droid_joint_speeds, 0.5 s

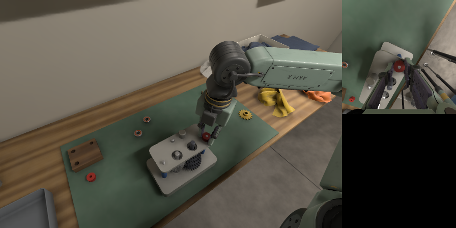R joints 78 113 -65 127 -57 94 122, 550 -32 991, 0 0 -100, -91 -41 0, 26. Torso joints 618. Base. Camera 369 227 1421, 54 -37 -75, -55 -83 1

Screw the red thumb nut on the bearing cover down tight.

[-0.01, -0.01, 0.00, 0.00, 0.00, 0.01, 0.02, 0.66, 0.000, 0.000, 0.000, 0.000]
